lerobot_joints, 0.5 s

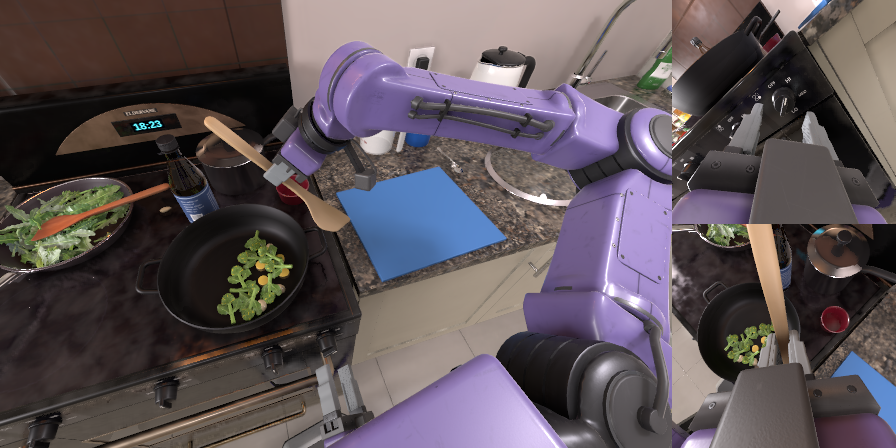R joints 118 59 88 123 -64 -76 43, 488 -108 1145, 51 41 -76, 70 -71 9, 16. L joints -12 12 94 105 106 -90 64, 238 -90 848, 99 -17 0, -11 -63 -77, 56. Torso joints 733. Base. Head -26 50. Camera 119 -34 1445, 58 -28 -77, -44 -90 0
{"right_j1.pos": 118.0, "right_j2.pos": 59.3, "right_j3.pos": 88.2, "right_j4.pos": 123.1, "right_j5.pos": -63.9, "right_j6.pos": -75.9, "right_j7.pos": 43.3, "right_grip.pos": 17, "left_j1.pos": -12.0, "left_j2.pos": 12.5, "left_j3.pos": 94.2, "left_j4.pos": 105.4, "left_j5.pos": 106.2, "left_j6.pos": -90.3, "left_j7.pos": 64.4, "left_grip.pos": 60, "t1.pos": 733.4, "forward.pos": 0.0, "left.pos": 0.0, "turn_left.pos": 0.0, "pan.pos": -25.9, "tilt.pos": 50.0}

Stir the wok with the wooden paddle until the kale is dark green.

{"right_j1.pos": 111.7, "right_j2.pos": 44.1, "right_j3.pos": 90.5, "right_j4.pos": 124.0, "right_j5.pos": -86.5, "right_j6.pos": -57.6, "right_j7.pos": 39.7, "right_grip.pos": 0, "left_j1.pos": -12.0, "left_j2.pos": 12.5, "left_j3.pos": 94.2, "left_j4.pos": 105.5, "left_j5.pos": 106.2, "left_j6.pos": -90.2, "left_j7.pos": 64.5, "left_grip.pos": 60, "t1.pos": 733.6, "forward.pos": 0.1, "left.pos": 0.0, "turn_left.pos": 0.0, "pan.pos": -25.8, "tilt.pos": 49.9}
